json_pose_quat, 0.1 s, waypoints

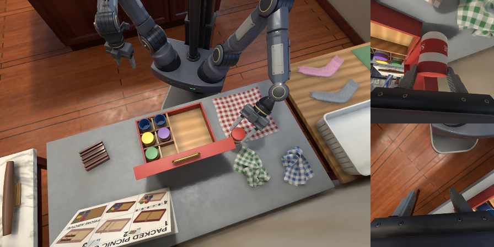R 298 -244 1010, 0 0 -100, 0 100 0, 70. L 472 350 977, 66 -38 -64, 50 86 0, 57. Base. Camera 784 226 1730, -35 -13 -93, -31 95 -2
{"right": {"position": [0.298, -0.244, 1.010], "rotation": [0.001, -0.001, 1.000, 0.000], "gripper": 0.070}, "left": {"position": [0.472, 0.350, 0.977], "rotation": [0.409, 0.236, 0.875, -0.109], "gripper": 0.057}, "base": [0.000, 0.000, 0.000]}

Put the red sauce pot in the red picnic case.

{"right": {"position": [0.297, -0.244, 1.011], "rotation": [0.002, 0.006, 1.000, -0.001]}, "left": {"position": [0.461, 0.316, 0.978], "rotation": [0.406, 0.237, 0.876, -0.111], "gripper": 0.048}}
